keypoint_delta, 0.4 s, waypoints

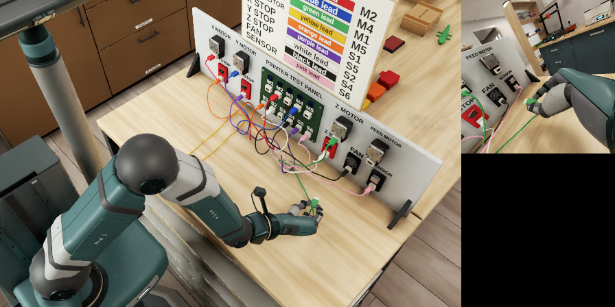R 205 926 554, 49 40 78, 85 1 -53, 4, tips 17 33 125, 16 59 126, 7 45 63. Base. Camera 1009, -1 78 62, 100 1 0

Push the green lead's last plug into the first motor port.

R499499501503500497496500502t500513496i502486495m500500500 B432500499
